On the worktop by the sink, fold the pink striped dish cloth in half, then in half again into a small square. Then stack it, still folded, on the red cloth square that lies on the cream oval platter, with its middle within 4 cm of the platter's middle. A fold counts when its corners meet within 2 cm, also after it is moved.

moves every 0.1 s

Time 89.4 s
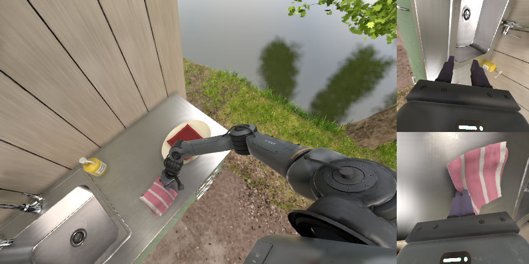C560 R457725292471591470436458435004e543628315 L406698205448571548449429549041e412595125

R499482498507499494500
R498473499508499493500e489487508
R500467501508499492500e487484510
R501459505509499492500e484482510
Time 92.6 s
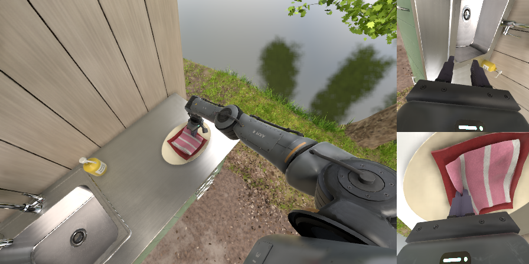C560 R494722372489599488432483429004e529611323 L406698205448571548449429549041e412595125

hold
hold
hold
L504501512501500497503
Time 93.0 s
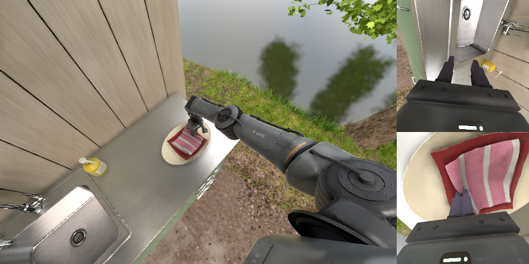C560 R493722372489599488432483429004e529611323 L406698205448571548449429549041e412595125

L509501526502500493510
L513501538502500490500
L515502544503500488516
L516502548503500487500
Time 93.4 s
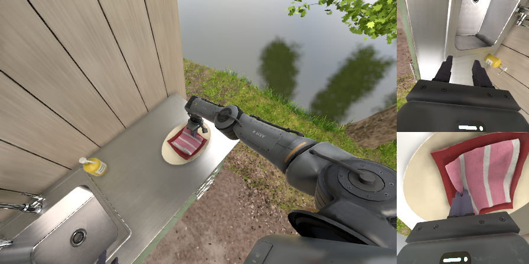C560 R493722372489599488432483429004e529611323 L411699221458575551439435546047e409597132

L517502548503499487516e489507531
L517502549503499487500
L516503548502500487507
L517503547502500487500
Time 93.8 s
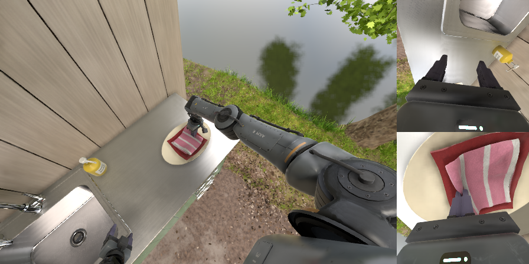C560 R493722372489599488432483429004e529611323 L419700242473580553427447543070e405602146

L517503548503500488507
L517503548503500488500e499511538
L517503548503500488500e500510539
L516503548502500489500
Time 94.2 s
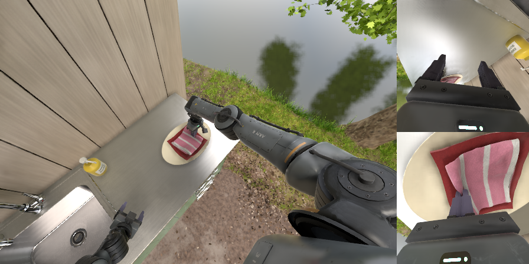C560 R493722372489599488432483429004e529611323 L427701266489581557417461541077e405607163

L516504547502500489500
L516505548503500489500
L516506547503499489503
L517506547502499490500e514511539
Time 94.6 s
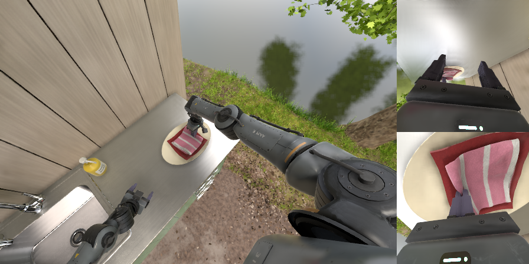C560 R493722372489599488432483429004e529611323 L434704288502580560411474538077e409614179

L516507547502500490500e516509541
L515508548503500490500e519510540
L515509547503500490500
L516510546502500491500
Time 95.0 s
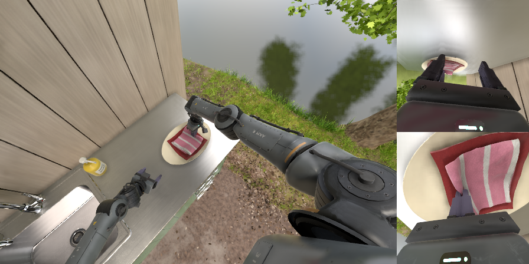C560 R494722372489599488432483429004e529611323 L441707306513577563409485538080e418618197

L515510546502499491500
L514510544502499491500
L513511541502500492500
L510510534502500494500
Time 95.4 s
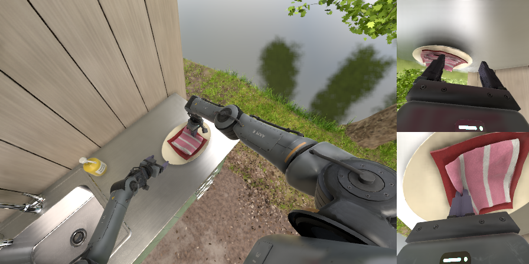C560 R493722372489599488432483429004e529611323 L449712328525572565407498538080e435621217

L507507525501499496500
L502504513
hold
hold
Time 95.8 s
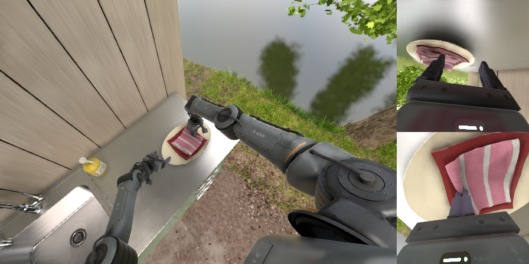C560 R493722372489599488432483429004e529611323 L450714333526571566407500537080e449619228

L498500500500500500500
hold
L500500500
hold
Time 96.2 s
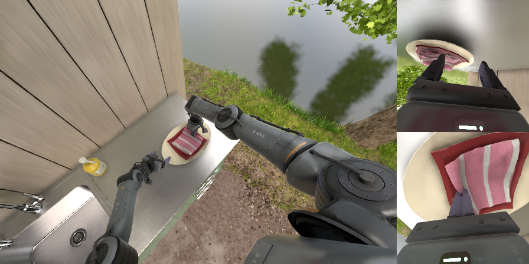C560 R493722372489599488432483429004e529611323 L450713333526571566407500537080e449619228

hold
hold
R499492496500501500500e519488517
R495480491501501499500e536478529
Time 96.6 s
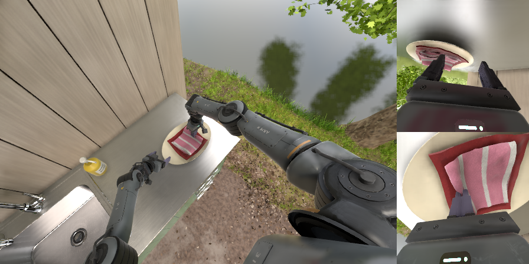C560 R493720370489599488431484430004e533609326 L449714333526571566407500537080e449619228

R492469492502500499500e537477526
R489468488502499499500 Le497499499
R488469482
R487469476501500498500
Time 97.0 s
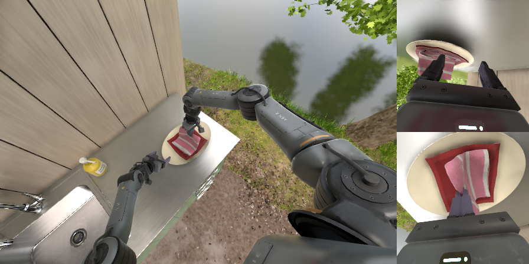C560 R489707365490599491431487429004e547600335 L450714333526571566407500537080e448619228

R486469473502500498500
R485471471502500498500
R486474471
R486477471501500499500e497487504
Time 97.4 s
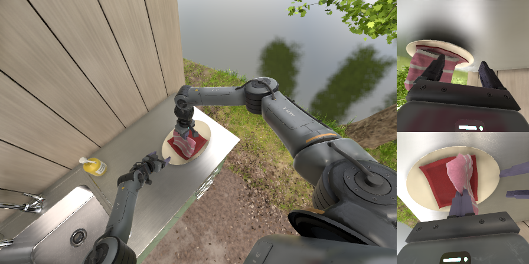C560 R482693352493600494431491429004e551595337 L450714333526571566407500537080e448619228

R487481471501500498500
R487483471
R487484470500500499500
R488486473
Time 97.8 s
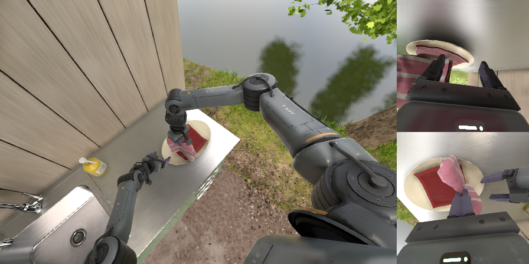C560 R476685339495600496430494428004e548592338 L450714333526571566407500537080e448619228

R490493480
R494501488
R499511500499500501500
R501517511498500502500
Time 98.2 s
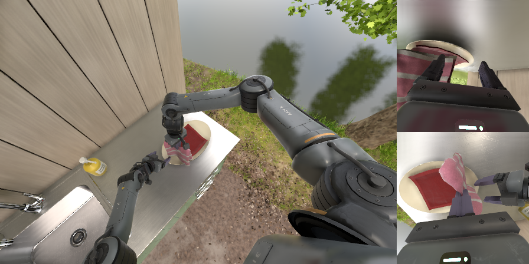C560 R474686335494600495431493428004e546593337 L450714333526571566407500537080e448619228

R502518521
R500516528499500501500
R502517530498500501500
R506519530498500502500
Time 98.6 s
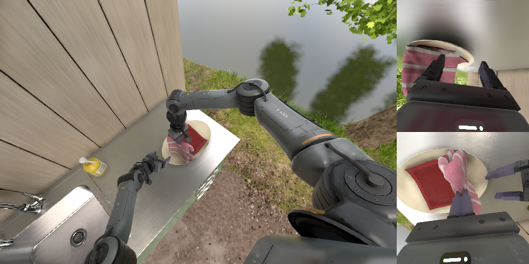C560 R475695348493599492431489429004e545596336 L450714333526571566407500537080e448619228

R510522529499500502500
R511525527499500502500
R513526524499500502500
R516526522499500502500
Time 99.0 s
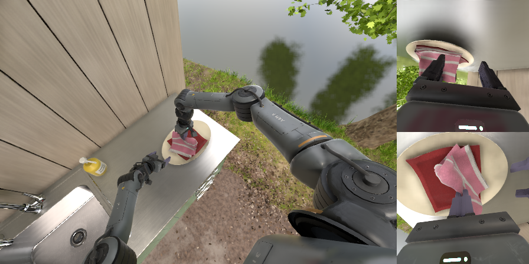C560 R481706359490599490431485429004e543600334 L450714333526571566407500537080e448619228

R517524520499500501500
R517523518499500501500
R516522518
R518522518499500501500e479513485
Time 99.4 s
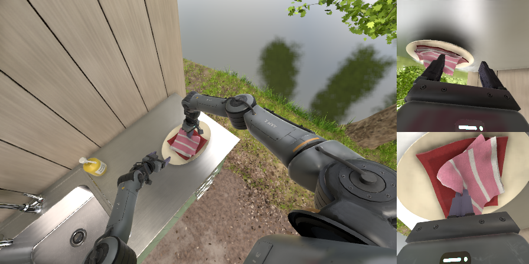C560 R488717367488599488431483429004e538606330 L450714333526571566407500537080e448619228

R516520515e474515480
R513516513e475518477
R507508508e485513484
hold
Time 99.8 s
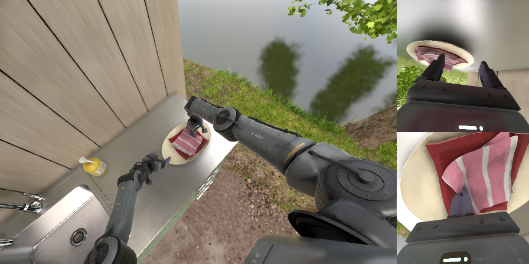C560 R493722372487598487432482429004e528612321 L450714333526571566407500537080e448619228

R500500502
hold
hold
hold
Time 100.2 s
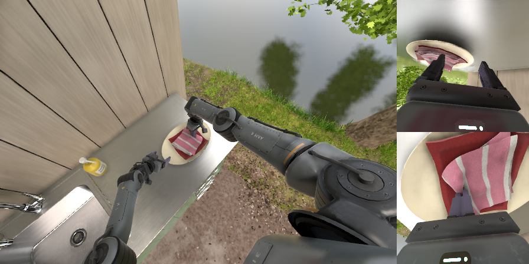C560 R493722372488598487432482429004e528612321 L450714333526571566407500537080e448619228

R499494497501501499500e511491512
R497486493
R495477495501499499500
R493472492502499498500
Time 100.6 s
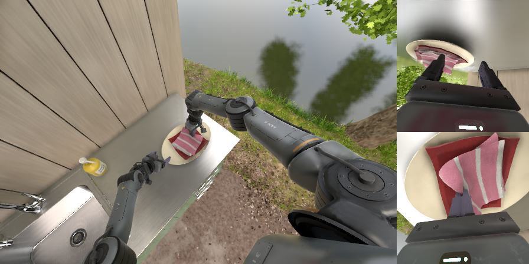C560 R492717370489599489431484429004e538607329 L450714333526571566407500537080e448619228

R489470486502500498500
R487469482502500498500
R484469479
R481470476501500498500
